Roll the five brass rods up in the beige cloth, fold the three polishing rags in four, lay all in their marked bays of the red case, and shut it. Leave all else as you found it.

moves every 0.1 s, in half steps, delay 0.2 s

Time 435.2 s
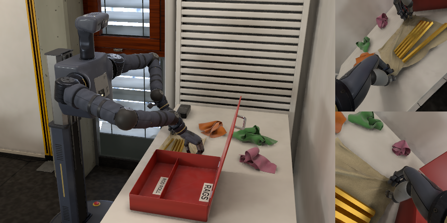C522 R530727674501600500599499488024t515527625i521567625m504566625r488567622l472569609e456656616 L506730742502600499413502550000t515460625i521449626m504451625r487453621l473451609e476651830

R459486496497500511500i500504500l501505500
R460488498497500511500
R459492501497500511500m500501500
R458494503497500511500
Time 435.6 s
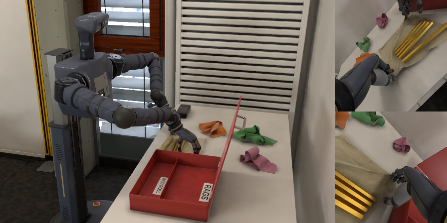C522 R522724673495600498599505488059t515510625i521584625m504583625r488585622l473585610e455652612 L506730742502600498413502550000t515460625i521449626m504451625r487453621l473451609e476651830

R461496504497500511500
R460498507496500514500
R461502508496502516500
R462506510497502518500
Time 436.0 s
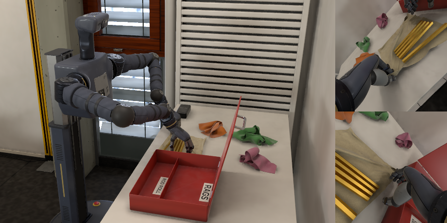C522 R513722673487599496598512487060t515509625i521584625m504584625r488585622l473587610e454650611 L506730742502600498413502550000t515460625i521449626m504451625r487453621l473451609e476651830

R468506509497500515500
R478506506497500511500
hold
hold
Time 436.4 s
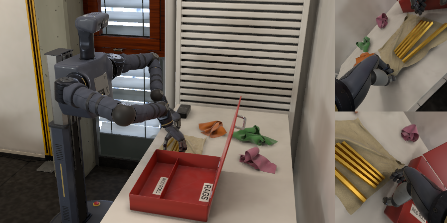C522 R505723675476597494596523486060t515509625i521584625m504584625r488585622l473587610e455650612 L506730742502600498413502550000t515460625i521449626m504451625r487453621l473451609e476651830

R498500501501500502500
hold
hold
R502504499
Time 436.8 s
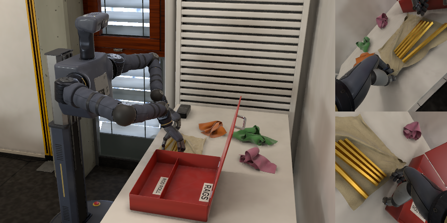C522 R503724675473596493596526486060t515509625i521584625m504584625r488585622l473587610e455650612 L506730742502600499413502550000t515460625i521449626m504451625r487453621l473451609e476651830

R502510499 L500500500500504500500
R500516500 L500500500500508500500
R498518501 L499500503500508500500
R498516501 L499500503500510500500
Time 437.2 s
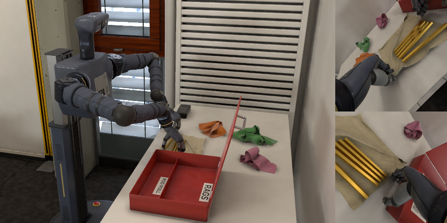C522 R503725675473596493595526486060t515509625i521584625m504584625r488585622l473587610e455650613 L506730742502600498414503551000t515460625i521449626m504451625r487453621l473451609e476651830

R501512502 L498500501500512500500
R502508503 L498500501500514500500
R501504506 L501500502500512500500
L501500502500508500500
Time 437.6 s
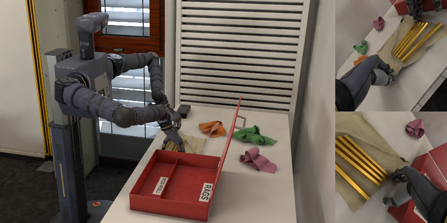C522 R503728675473596493595526486060t515509625i521584625m504584625r488585622l473587610e455652613 L506730742502600498418503557000t515460625i521449626m504451625r487453621l473451609e475650831

R499498503
hold
hold
R500500504
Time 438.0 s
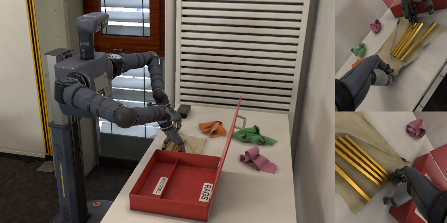C522 R504729676473596493596526486060t515509625i521584625m504584625r488585622l473587610e455653614 L506730742502600498422503562000t515460625i521449626m504451625r487453621l473451609e474650832

R503500510
R504500516
R503500521
R503500521
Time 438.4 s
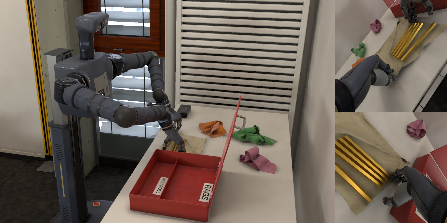C522 R504729677473596493595526486060t515509625i521584625m504584625r488585622l473587610e456653615 L506730742502600498422503562000t515460625i521449626m504451625r487453621l473451609e474650832

R505500520
R506500522
R503500521
R503500517
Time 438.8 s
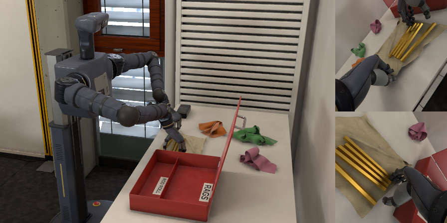C522 R505729682473596493595526486060t515509625i521584625m504584625r488585622l473587610e458653618 L506730742502600498422503562000t515460625i521449626m504451625r487453621l473451609e474650832

R502500512
hold
hold
hold
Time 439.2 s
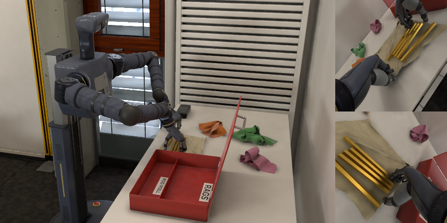C522 R506729685473596493595526486060t515509625i521584625m504584625r488585622l473587610e460654622 L506730742502600498422503562000t515460625i521449626m504451625r487453621l473451609e474650832

R497498490
R494498478
R493498467
R492498466
R490498471
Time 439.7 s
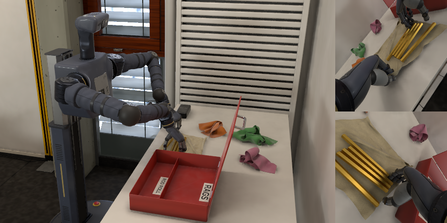C522 R505729683473596493596526486060t515509625i521584625m504584625r488585622l473587610e459653620 L506730742502600498422503562000t515460625i521449626m504451625r487453621l473451609e474650832

R488498479
R484500488
R484500496
R486502503
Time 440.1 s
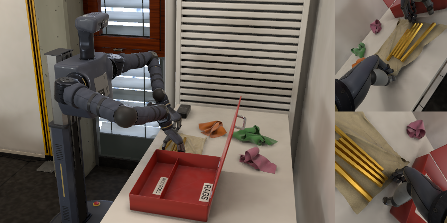C522 R503728677473596493596526486060t515509625i521584625m504584625r488585622l473587610e456652614 L506730742502600498422503562000t515460625i521449626m504451625r487453621l473451609e474650832

R491502505
R496502505
hold
hold
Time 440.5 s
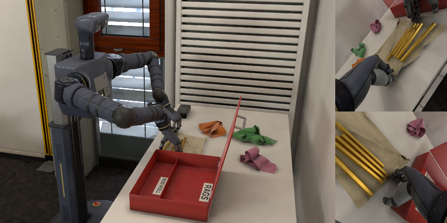C522 R500729676473596494596526486060t515509625i521584625m504584625r488585622l473587610e455653613 L506730742502600498422503562000t515460625i521449626m504451625r487453621l473451609e474650832

hold
R500498504
R501498511
R503500517
R505500520
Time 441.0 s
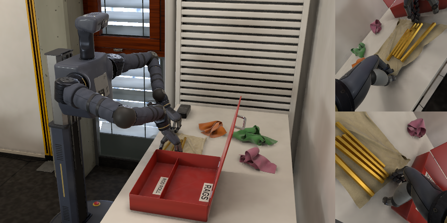C522 R500729677473596493596526486060t515509625i521584625m504584625r488585622l473587610e455653613 L506730742502600498422503562000t515460625i521449626m504451625r487453621l473451609e474650832

R504500523
R504500523
R504500523
R504500523
